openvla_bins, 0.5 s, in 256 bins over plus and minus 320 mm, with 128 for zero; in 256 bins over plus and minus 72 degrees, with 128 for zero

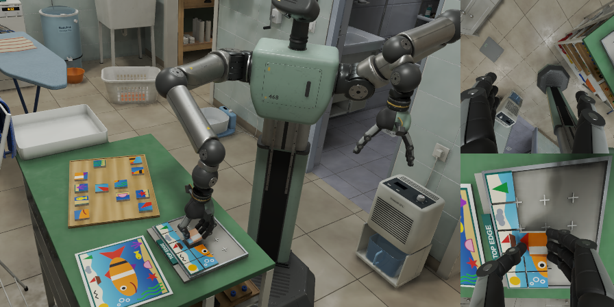R -114 253 1416, -17 81 56, 83 -19 53, 32, tips 0 -27 145, 23 23 146, 0 23 146, -23 23 146. L 447 -1 1286, -7 86 51, -98 -16 14, 126, tips 0 76 145, 23 -74 147, 0 -74 147, -23 -74 147. Base. Camera 1003, 7 -86 -51

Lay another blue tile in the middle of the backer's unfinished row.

128 128 128 128 128 128 35 128 128 128 128 128 128 128 128 128 128 128 128 128 128 128 128 128 128 255 128 128 128 128 128 128 128 128 128 128 128 128 128 128 128
